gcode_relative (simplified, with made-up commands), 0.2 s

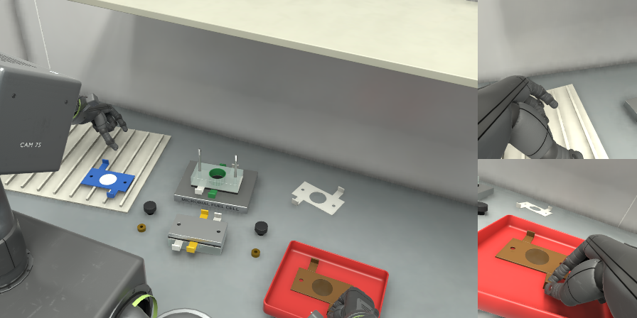R 388 -336 819, 25 39 -89, 97 -16 20, 0, tips 13 34 104, 14 45 106, 6 38 53, -9 36 47, -18 35 43. L 585 228 907, 11 -50 -86, -96 -28 4, 42, tips 13 -2 104, 13 -77 105, 5 -37 62, -8 -33 56, -18 -33 50. Base. Camera -169 -349 1575, 74 27 -62, 38 -92 4

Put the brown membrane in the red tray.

T1 G91 G1 X-0.2 Y0.3 Z0.4
T2 G91 G1 X-4.3 Y32.2 Z-6.0 A-2.0 B-0.1 C1.0 S42.4
